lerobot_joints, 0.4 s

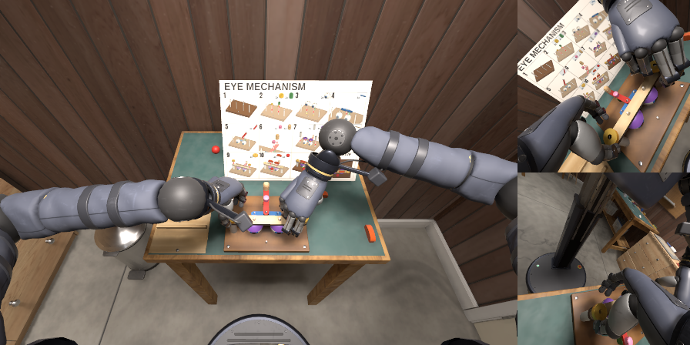R joints 67 41 -82 106 108 -80 -80, 376 -101 956, 0 0 -100, -76 65 0, 47, tips 8 12 124, 23 74 125, 6 75 125, -10 40 66, -22 39 59. L joints 57 42 -82 132 31 -78 64, 407 65 955, -1 0 -100, -90 43 1, 46, tips 21 -12 125, 24 -74 125, 6 -74 125, -10 -40 66, -22 -39 59. Torso joints 768. Base. Head 0 52. Camera 126 0 1472, 61 0 -79, 0 -100 0
{"right_j1.pos": 67.2, "right_j2.pos": 41.0, "right_j3.pos": -82.0, "right_j4.pos": 106.0, "right_j5.pos": 107.7, "right_j6.pos": -79.6, "right_j7.pos": -79.7, "right_grip.pos": 49, "right_thumb_x.pos": 8.4, "right_thumb_y.pos": 11.9, "right_thumb_z.pos": 124.0, "right_index_x.pos": 23.3, "right_index_y.pos": 73.7, "right_index_z.pos": 125.2, "right_middle_x.pos": 6.1, "right_middle_y.pos": 74.7, "right_middle_z.pos": 124.9, "right_ring_x.pos": -9.7, "right_ring_y.pos": 40.0, "right_ring_z.pos": 65.9, "right_little_x.pos": -21.5, "right_little_y.pos": 39.4, "right_little_z.pos": 59.4, "left_j1.pos": 57.2, "left_j2.pos": 42.1, "left_j3.pos": -81.7, "left_j4.pos": 132.5, "left_j5.pos": 30.6, "left_j6.pos": -78.2, "left_j7.pos": 63.7, "left_grip.pos": 48, "left_thumb_x.pos": 21.1, "left_thumb_y.pos": -12.5, "left_thumb_z.pos": 124.7, "left_index_x.pos": 23.7, "left_index_y.pos": -73.9, "left_index_z.pos": 125.3, "left_middle_x.pos": 6.4, "left_middle_y.pos": -73.7, "left_middle_z.pos": 125.2, "left_ring_x.pos": -10.3, "left_ring_y.pos": -40.4, "left_ring_z.pos": 65.8, "left_little_x.pos": -21.7, "left_little_y.pos": -39.3, "left_little_z.pos": 59.5, "t1.pos": 768.1, "forward.pos": 0.0, "left.pos": 0.0, "turn_left.pos": 0.0, "pan.pos": 0.1, "tilt.pos": 52.1}

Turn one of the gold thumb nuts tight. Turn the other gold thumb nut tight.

{"right_j1.pos": 67.1, "right_j2.pos": 43.5, "right_j3.pos": -80.9, "right_j4.pos": 101.9, "right_j5.pos": 109.6, "right_j6.pos": -82.8, "right_j7.pos": -85.6, "right_grip.pos": 40, "right_thumb_x.pos": 15.7, "right_thumb_y.pos": 20.7, "right_thumb_z.pos": 124.1, "right_index_x.pos": 23.7, "right_index_y.pos": 74.2, "right_index_z.pos": 125.0, "right_middle_x.pos": 6.7, "right_middle_y.pos": 74.1, "right_middle_z.pos": 124.9, "right_ring_x.pos": -9.7, "right_ring_y.pos": 40.0, "right_ring_z.pos": 65.5, "right_little_x.pos": -21.3, "right_little_y.pos": 39.3, "right_little_z.pos": 58.8, "left_j1.pos": 55.7, "left_j2.pos": 48.0, "left_j3.pos": -82.6, "left_j4.pos": 138.1, "left_j5.pos": 28.4, "left_j6.pos": -77.4, "left_j7.pos": 64.6, "left_grip.pos": 40, "left_thumb_x.pos": 14.1, "left_thumb_y.pos": -19.8, "left_thumb_z.pos": 124.4, "left_index_x.pos": 23.7, "left_index_y.pos": -74.0, "left_index_z.pos": 125.3, "left_middle_x.pos": 6.3, "left_middle_y.pos": -74.6, "left_middle_z.pos": 125.2, "left_ring_x.pos": -10.4, "left_ring_y.pos": -40.3, "left_ring_z.pos": 65.4, "left_little_x.pos": -21.5, "left_little_y.pos": -38.8, "left_little_z.pos": 58.7, "t1.pos": 768.4, "forward.pos": -0.1, "left.pos": 0.0, "turn_left.pos": 0.0, "pan.pos": 0.0, "tilt.pos": 52.0}
